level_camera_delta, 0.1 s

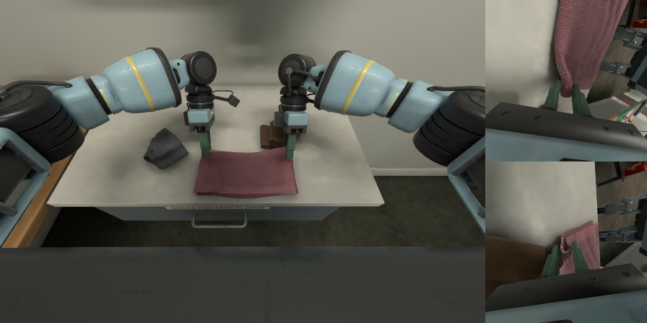R 129 429 298, 0 85 -52, 1 -52 -85, 22. L -102 426 302, 2 85 -53, 1 -53 -85, 22. Base. Head 0 58. Camera 1251, 0 85 53, 100 0 0

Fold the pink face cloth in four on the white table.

R500483511503495500500 L500482511505495501500
